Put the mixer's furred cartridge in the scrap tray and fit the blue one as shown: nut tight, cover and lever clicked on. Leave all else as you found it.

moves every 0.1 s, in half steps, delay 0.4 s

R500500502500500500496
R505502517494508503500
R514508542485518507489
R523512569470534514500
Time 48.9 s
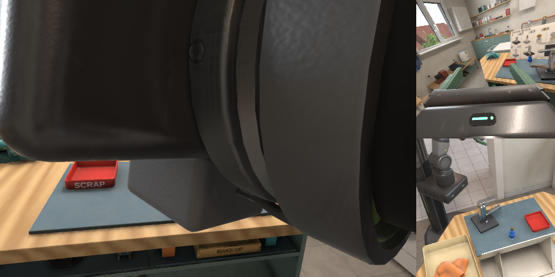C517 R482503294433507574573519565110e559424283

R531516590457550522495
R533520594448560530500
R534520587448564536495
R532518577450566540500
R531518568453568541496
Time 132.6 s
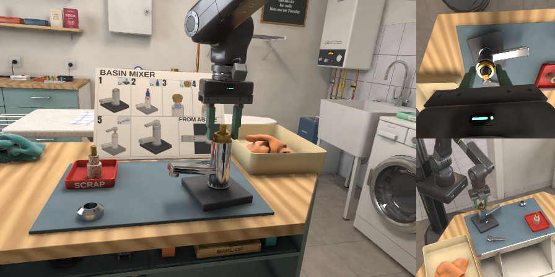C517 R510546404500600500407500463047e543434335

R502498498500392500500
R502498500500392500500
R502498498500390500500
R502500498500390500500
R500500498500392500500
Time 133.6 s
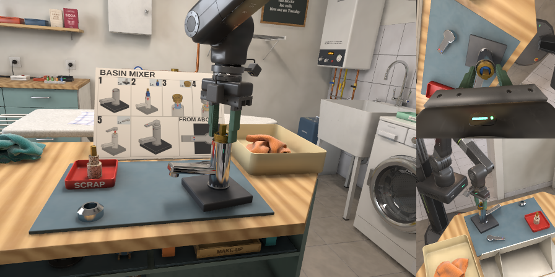C517 R510546404500600500578500437047e543434335

R500498498500438500500
R500498498500478500500
hold
R502500498500500500460
R502500498500500500460
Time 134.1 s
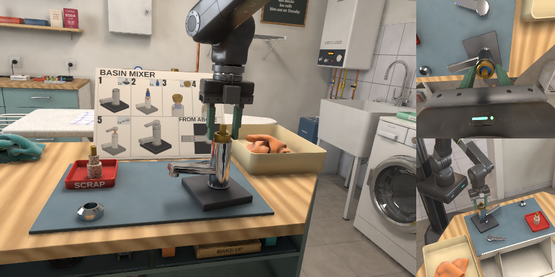C517 R511546404500600500594500533047e543434335

R502498498500502500460
hold
R502498498500500500461
hold
hold
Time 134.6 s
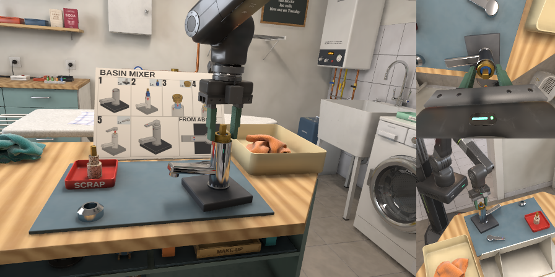C517 R510546404500600500591500542047e543434335

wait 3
R500498498500546500500
R500498498500592500500
R502498498500608500500
R502498498502608500500
R502498498502608500500
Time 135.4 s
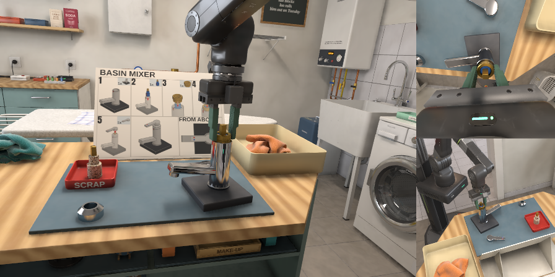C517 R511546404500600500593500537037e543434335

R502498498500608500500
R502498498500608500500
R502498498500608500500
R502498498500610500500
R502498498500610500500
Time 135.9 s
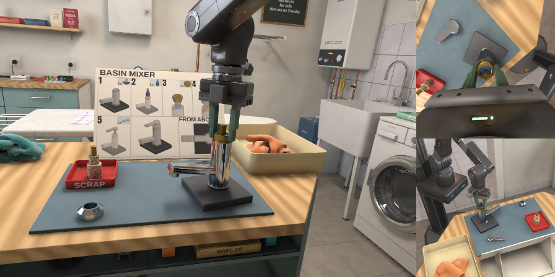C517 R510546404500600500580500440037e543434335

R502498498500608500500
R502498498500608498500
R502498498500608498500
R502498498500608500500
R502498498500608500500
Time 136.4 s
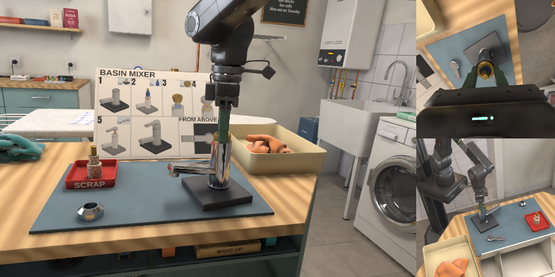C517 R510546404500600500489500401037e543434335

R502498498500610500500
R502498498500610500500
R502498498500608500500
R501498496500608500500
R501498496500608498500
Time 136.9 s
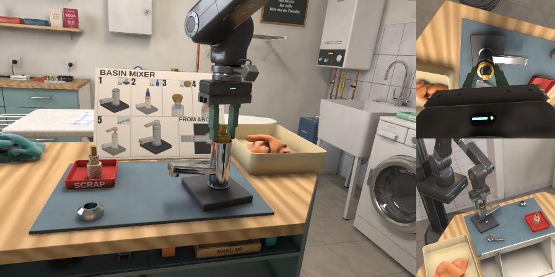C517 R510546404500600500409500459037e543434335

R501498496500608498500
R502498498500608498500
R502498498500608498500
R502498498500610498500
R502498498500610498500
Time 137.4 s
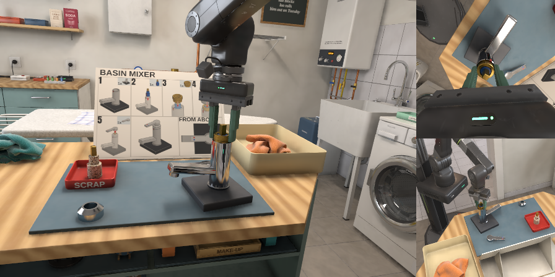C517 R511546404500600500419500558037e543434335

R502498498500608498500
R502498498500608500500
R500498498500602500510
R500498498500562500500
R500498498500520500500
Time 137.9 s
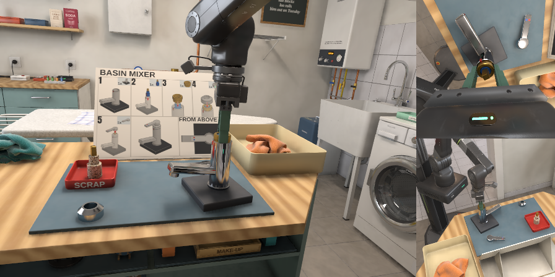C517 R511546404500600500509500600037e543434335

hold
R502498498500500500500
hold
R502498498500492500500
R500498498500456500500
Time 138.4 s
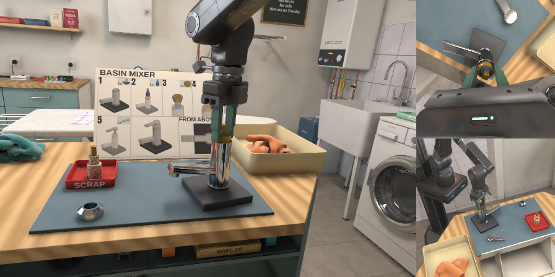C517 R510546404500600500563500578047e543434335

R502500498500416500500
R502500498500400500500
R502498498500398500500
R502498498500396500500
R502498498498396500500
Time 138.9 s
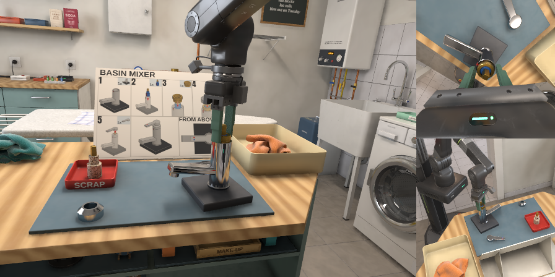C517 R510546404500600500543500590047e543434335

R500498498498396500500
R500498498500396502500
R502498498500396502500
R504498497500396500500
R502500498500396500500
